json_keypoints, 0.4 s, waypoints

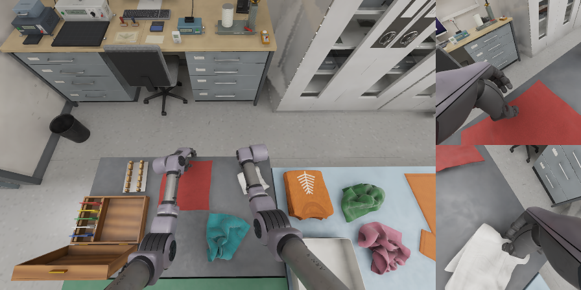R 467 -181 826, -51 -18 -84, 79 28 -54, 0, tips 14 37 124, 21 52 126, 5 53 124, -12 42 58, -28 39 53. L 527 128 862, -8 -28 -96, -97 25 1, 40, tips 15 -19 124, 23 -74 125, 5 -74 125, -11 -40 67, -27 -38 59. Base. Camera 220 -2 1737, 41 -1 -91, -3 -100 0
{"right": {"points": [528.7, -159.9, 927.1, 459.2, -183.8, 831.7, 475.3, -178.1, 820.7], "thumb": [13.6, 37.0, 124.1], "index": [20.8, 51.8, 125.5], "middle": [5.0, 52.7, 124.4], "ring": [-11.6, 41.7, 58.1], "little": [-27.5, 39.2, 52.7]}, "left": {"points": [537.2, 161.0, 976.8, 498.5, 135.3, 862.2, 556.3, 120.4, 861.6], "thumb": [14.9, -19.1, 124.4], "index": [22.9, -74.0, 125.5], "middle": [5.0, -73.8, 125.3], "ring": [-11.3, -40.0, 66.6], "little": [-27.1, -38.0, 59.4]}, "base": [0.0, 0.0, 0.000]}

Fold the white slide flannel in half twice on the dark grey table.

{"right": {"points": [528.8, -160.0, 927.3, 443.8, -189.4, 842.4, 490.7, -172.7, 810.4], "thumb": [15.2, 20.1, 124.0], "index": [23.2, 73.9, 124.9], "middle": [5.0, 73.3, 125.4], "ring": [-11.5, 39.6, 66.4], "little": [-27.5, 37.3, 59.8]}, "left": {"points": [538.1, 161.3, 976.9, 498.4, 135.5, 862.5, 556.8, 120.4, 861.6], "thumb": [15.7, -20.1, 124.3], "index": [23.0, -74.0, 125.4], "middle": [5.0, -73.7, 125.3], "ring": [-11.4, -40.2, 65.5], "little": [-26.9, -38.0, 58.5]}, "base": [-0.1, -0.2, 0.000]}
